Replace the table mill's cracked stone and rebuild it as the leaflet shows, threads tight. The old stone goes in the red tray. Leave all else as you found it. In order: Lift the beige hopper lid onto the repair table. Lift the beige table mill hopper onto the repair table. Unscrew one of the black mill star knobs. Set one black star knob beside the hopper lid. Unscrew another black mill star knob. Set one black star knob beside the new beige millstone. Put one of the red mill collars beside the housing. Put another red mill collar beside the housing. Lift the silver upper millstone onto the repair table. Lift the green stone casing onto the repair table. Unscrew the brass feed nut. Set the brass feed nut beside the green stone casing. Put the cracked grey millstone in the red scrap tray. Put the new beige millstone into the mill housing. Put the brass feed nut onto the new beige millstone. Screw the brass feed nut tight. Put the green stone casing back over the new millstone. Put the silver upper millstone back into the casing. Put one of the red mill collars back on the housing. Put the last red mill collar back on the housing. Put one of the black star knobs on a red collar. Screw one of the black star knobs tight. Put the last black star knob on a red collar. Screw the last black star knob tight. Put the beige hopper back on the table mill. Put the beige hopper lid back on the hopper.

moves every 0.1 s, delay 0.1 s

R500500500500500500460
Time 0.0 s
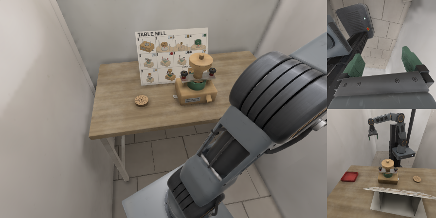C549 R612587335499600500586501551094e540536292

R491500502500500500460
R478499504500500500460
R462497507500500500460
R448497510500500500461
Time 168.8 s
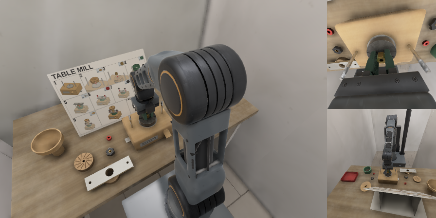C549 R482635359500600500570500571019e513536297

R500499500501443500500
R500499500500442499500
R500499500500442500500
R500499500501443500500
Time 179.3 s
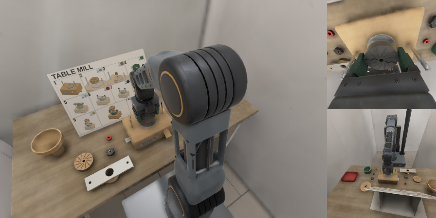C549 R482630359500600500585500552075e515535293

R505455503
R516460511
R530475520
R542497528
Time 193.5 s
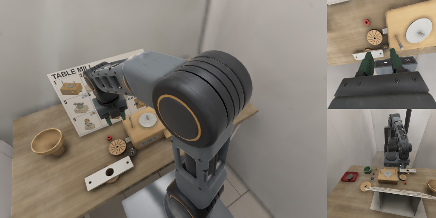C549 R455619342500600500585500552028e512534289

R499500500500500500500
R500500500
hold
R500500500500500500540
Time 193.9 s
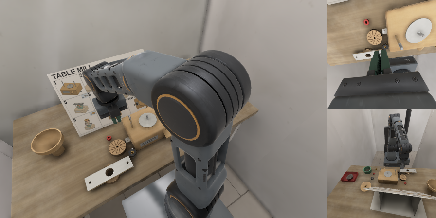C549 R455619342500600500585500552000e512534289

R500500500500500500540
R500500500500500500540
R500500500500500500540
R500500500500500500540
R500500500500500500540
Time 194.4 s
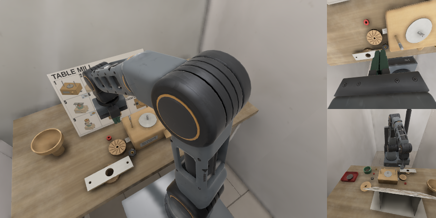C549 R455619342500600500585500552010e512534289

R500500500500500500540
R500500500500500500540
R500500500500500500540
R500500500500500500540
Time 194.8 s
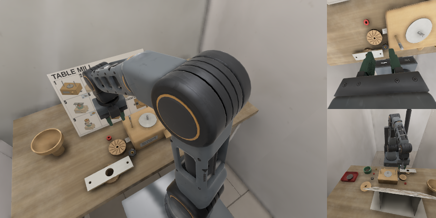C549 R455619342500600500585500552046e512534289

R500500500500500500539
hold
hold
hold
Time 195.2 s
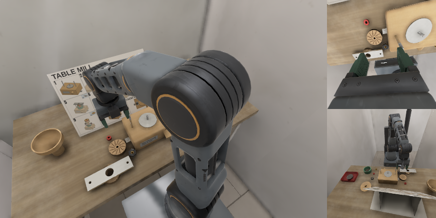C549 R455619342500600500585500552086e512534289

hold
hold
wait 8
R498500498500518500500
R497501495500536500500
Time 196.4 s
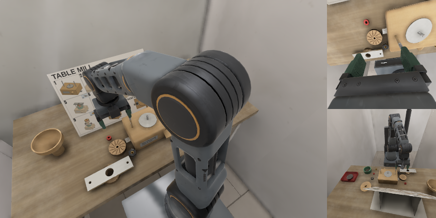C549 R455619342500600500587500549089e512534289

R496502494500543501500
R496502495500545501500
R496502495500547500500
R496503494500548500500
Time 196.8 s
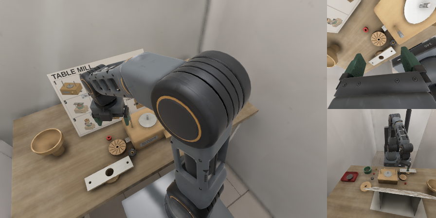C549 R453620339500600500599500485089e511534289

R496504494500549501500
R496504495500548501500
R496504496499546500500
R497505496499544500500
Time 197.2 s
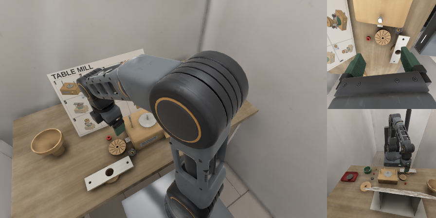C549 R452621337500600501563500423089e511535289

R497506495500536500500
R496509494500525500500
R496520494500513500500
R496531495
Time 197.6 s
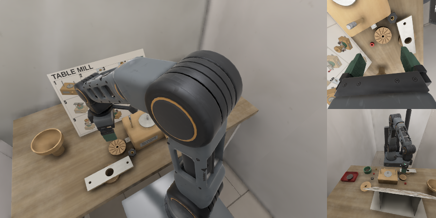C549 R450625335500600500521500402089e508535290

R497537497
R499538499500500501500
R500538500
R500536501
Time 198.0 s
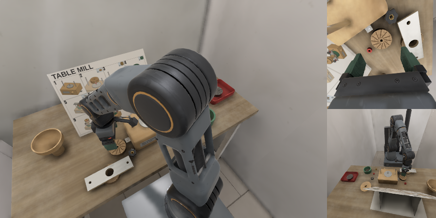C549 R449644334500600500519500402089e500538296

R500530500
R500521500
R501511500
hold
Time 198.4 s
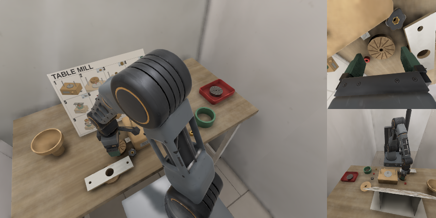C549 R449653334500600500519500402089e495541300

hold
hold
hold
R500508500
R500517500
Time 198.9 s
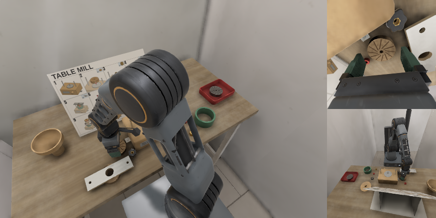C549 R449655334500600500519500402089e494541301

R500518500
R500514500
R500508500
hold
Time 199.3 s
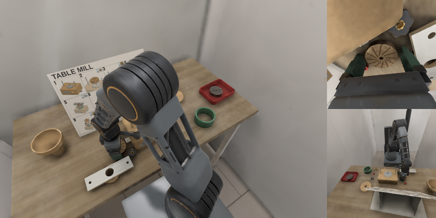C549 R449661334500600500519500402089e490543303

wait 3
R500500500500500500460
R500500500500500500460
R500500500500500500460
hold
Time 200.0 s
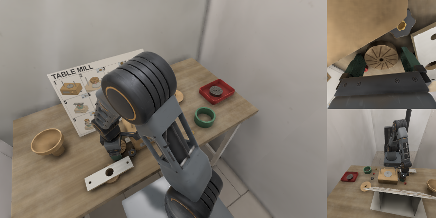C549 R449661334500600500519500402087e490543303

R501500500500500500460
R501500500500500500460
R500500500500500500490
R500500500500500500490
R500495500500500500490
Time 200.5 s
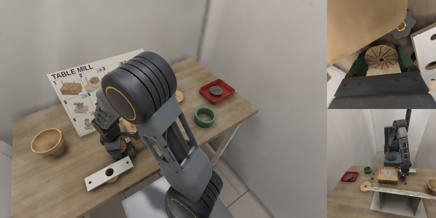C549 R449661334500600500519500402074e490543303

R500486500
R500472500
R500459500
R500453500
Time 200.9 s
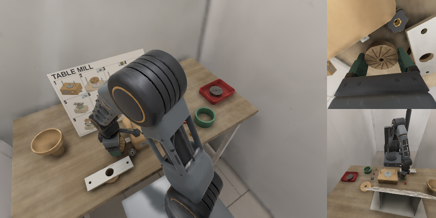C549 R449650334500600500519500402074e497539298

R500451500
R500450501
R500450501
R504454503500497499500
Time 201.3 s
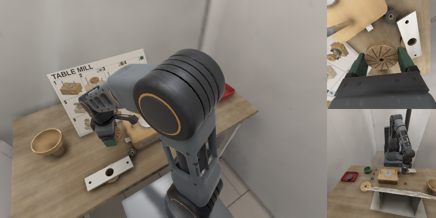C549 R449628334500600500519500402074e508535290

R510462507500492499500
R516473513500481500500
R521485517500466500500
R524493519500457500500
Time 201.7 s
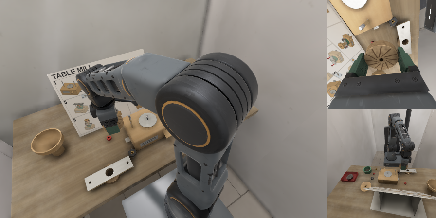C549 R456616339500600500548500412074e514534287

R525497519501453499500
R525499519501451499500
R525499519500450499500
R525499520500450499500
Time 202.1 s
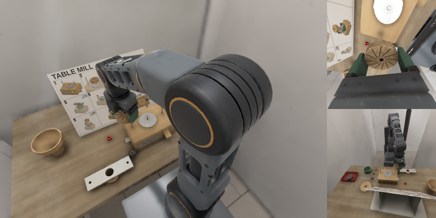C549 R467616347500600500594500467074e516534286

R525499520500451500500
R525502519500452500500
R524506518501454499500
R520515515501465499500
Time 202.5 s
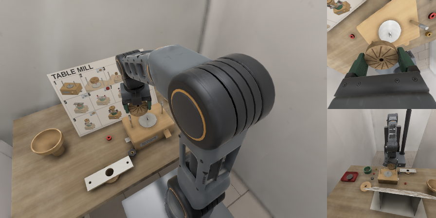C549 R477617356499600500593501538074e517534288

R515526511500483499500
R508531507500495500500
R503526503
R501516500
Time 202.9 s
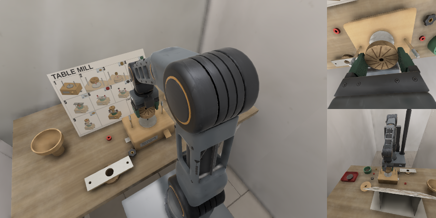C549 R482629359500600500586500552074e514535294

R500506499
hold
hold
hold
hold
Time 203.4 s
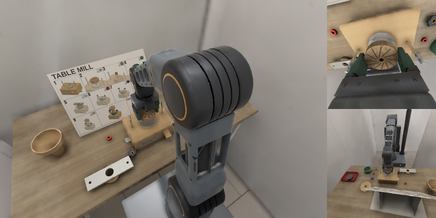C549 R482630359500600500586500552074e514535295

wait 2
R500501500
R501503500
R501504499
R500505499
R500505500
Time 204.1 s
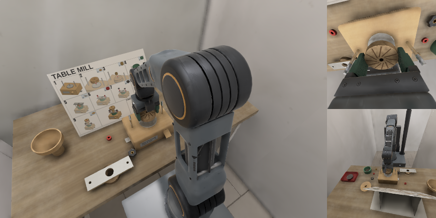C549 R482632359500600500586500552074e513535296

R500505500
R500505500
R500505500
R500505500
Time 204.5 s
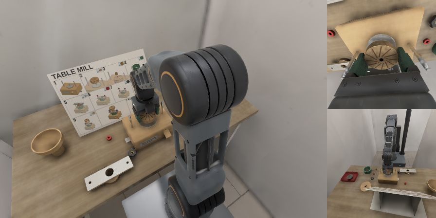C549 R482635359500600500586500552074e513536297

R500505500
R500505500
R500505500
R500504500
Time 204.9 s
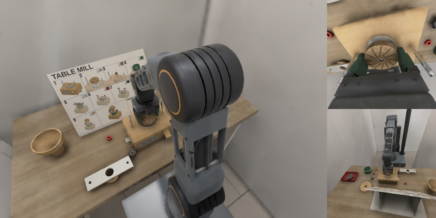C549 R482638359500600500586500552074e512536299

R500504500
R500505500
R500504500
R500503500
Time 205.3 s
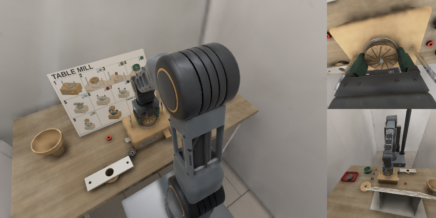C549 R482640359500600500586500552074e511536300

hold
hold
R500499500
hold
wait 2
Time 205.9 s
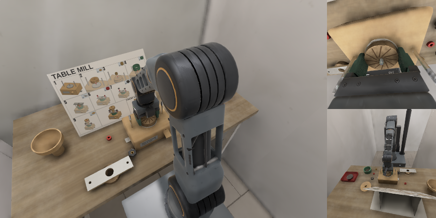C549 R482640359500600500586500552074e511536300

R500500500500500500511
hold
hold
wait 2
R500493500
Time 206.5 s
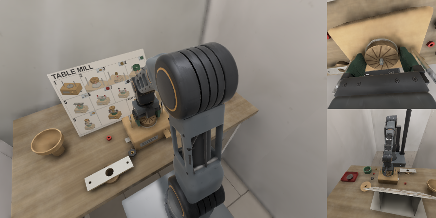C549 R482640359500600500586500552085e511536300

R500483500
R500471500
R501461500
R506457499
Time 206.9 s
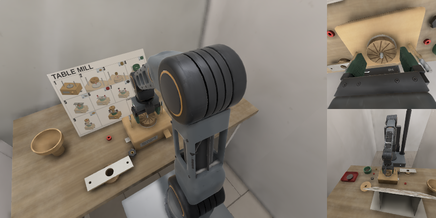C549 R482631359500600500586500552085e515535294

R513459498500502500500
R527480497500508500500
R541507495500515499500
R549524494500520499500
